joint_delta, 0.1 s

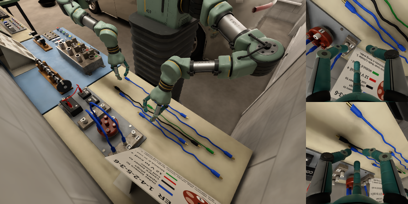R joints 83 24 -107 122 91 -79 26, 373 -24 940, 4 18 -98, -16 97 17, 32, tips 0 -24 147, 21 12 146, -21 12 146. L joints 80 67 -102 126 73 -73 67, 461 305 967, 41 -7 -91, -84 37 -40, 51, tips 0 34 147, 29 -17 147, -29 -17 147. Torso joints 471. Base. Camera 733 536 1535, -46 -39 -80, -66 75 2

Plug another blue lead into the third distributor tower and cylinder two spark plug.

R502493485507508486469499i500500500m500500500 L517525478508572473372501t500500500i500500500m500500500 B500500500
